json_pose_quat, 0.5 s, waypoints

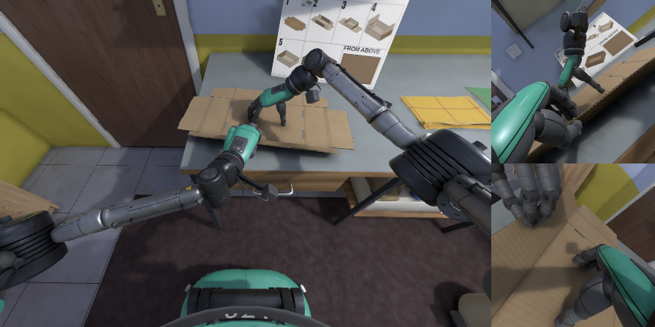R 624 -74 796, 0 3 -100, 10 99 3, 94, tips 11 -8 124, 21 101 126, 4 101 125, -13 103 121, -28 100 105. L 504 -26 826, 58 -21 -78, -73 28 -62, 5, tips 16 -40 122, 21 -59 124, 4 -62 124, -13 -59 122, -27 -61 109. Base. Head 0 44. Camera 166 0 1219, 57 0 -82, 0 -100 0
{"right": {"position": [0.624, -0.074, 0.796], "rotation": [0.001, 0.050, 0.999, 0.015], "gripper": 0.094, "thumb": [0.011, -0.008, 0.124], "index": [0.021, 0.101, 0.126], "middle": [0.004, 0.101, 0.125], "ring": [-0.013, 0.103, 0.121], "little": [-0.028, 0.100, 0.105]}, "left": {"position": [0.504, -0.026, 0.826], "rotation": [0.189, -0.538, 0.776, -0.269], "gripper": 0.005, "thumb": [0.016, -0.040, 0.122], "index": [0.021, -0.059, 0.124], "middle": [0.004, -0.062, 0.124], "ring": [-0.013, -0.059, 0.122], "little": [-0.027, -0.061, 0.109]}, "base": [0.000, 0.000, 0.000], "head": [0.001, 0.767]}

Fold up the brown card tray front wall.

{"right": {"position": [0.624, -0.075, 0.794], "rotation": [-0.002, 0.052, 0.998, 0.018], "thumb": [0.015, -0.008, 0.125], "index": [0.021, 0.102, 0.126], "middle": [0.004, 0.102, 0.125], "ring": [-0.013, 0.102, 0.121], "little": [-0.028, 0.101, 0.103]}, "left": {"position": [0.505, -0.028, 0.825], "gripper": 0.000, "thumb": [0.016, -0.044, 0.120], "index": [0.021, -0.055, 0.123], "middle": [0.004, -0.057, 0.123], "ring": [-0.013, -0.056, 0.122], "little": [-0.027, -0.058, 0.109]}}
